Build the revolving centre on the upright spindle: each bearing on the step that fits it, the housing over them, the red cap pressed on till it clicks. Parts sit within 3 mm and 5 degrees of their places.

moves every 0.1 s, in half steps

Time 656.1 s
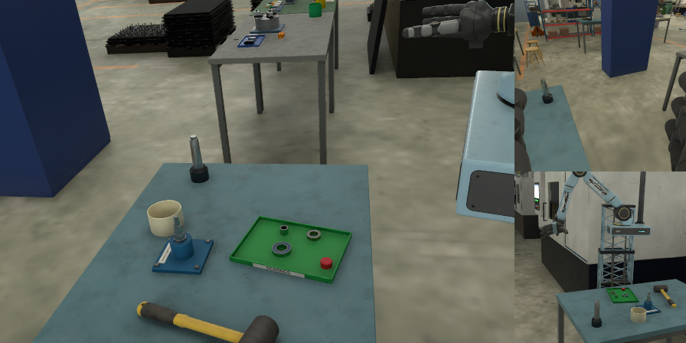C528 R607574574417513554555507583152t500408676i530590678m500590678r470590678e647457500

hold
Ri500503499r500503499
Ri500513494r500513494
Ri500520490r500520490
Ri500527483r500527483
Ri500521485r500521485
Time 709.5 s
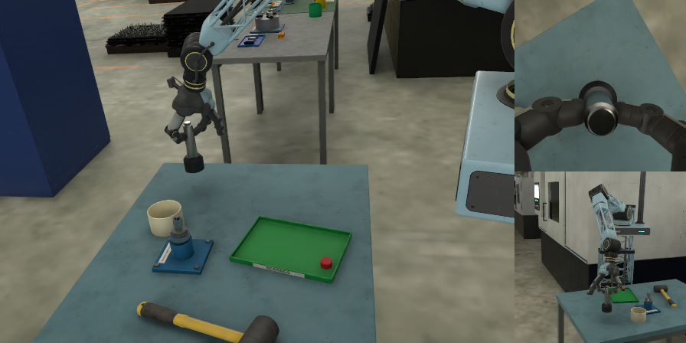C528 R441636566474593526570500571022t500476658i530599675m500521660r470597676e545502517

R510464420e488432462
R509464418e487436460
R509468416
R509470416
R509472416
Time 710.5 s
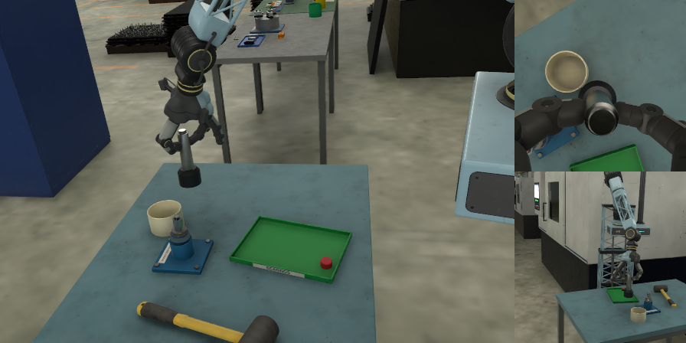C528 R445624523475593526570500571022t500476658i530599675m500521660r470597676e537472493

R507480413e482462445
R510482412e483466447
R511482414e486466445
R511482414e486468445
R511484414e487472448
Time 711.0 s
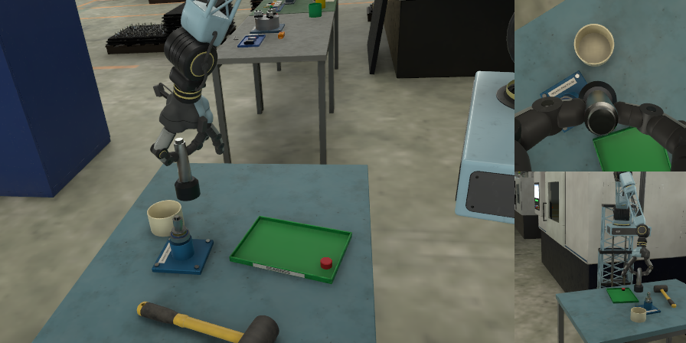C528 R447621501475593525570500571021t500476658i530599675m500521660r470597676e532462477

R509486418e487476450
R508488420e488480454
R509490432e490484461
R509490445e495488470
R507492459e495494476
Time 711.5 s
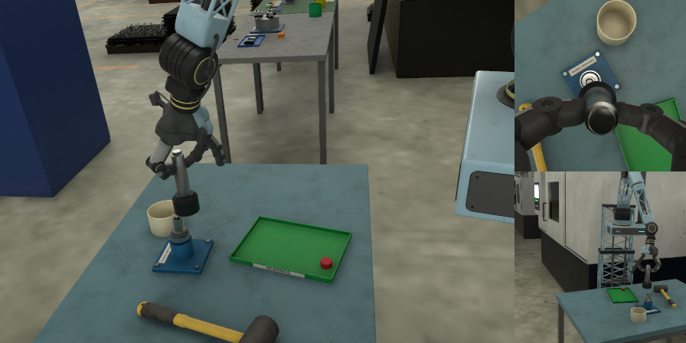C528 R449619482475593526570500571021t500476658i530599675m500521660r470597676e528457466

R504494466e496496483
R504496472e497498487
R503496478e498498491
R505496489e499500496
hold
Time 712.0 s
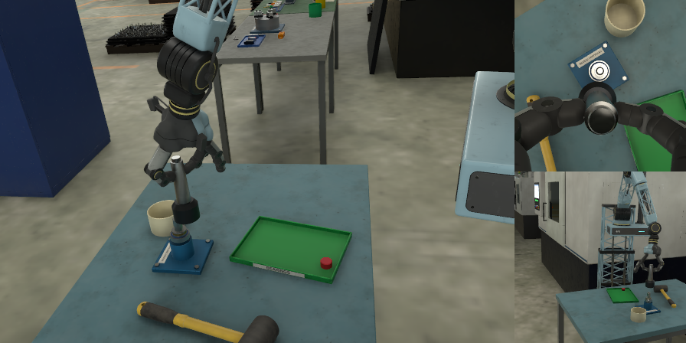C528 R449619476475593526570499571021t500476658i530599675m500521660r470597676e527456462

hold
hold
R494494507
R486494515502500502500
R483496521503500503500
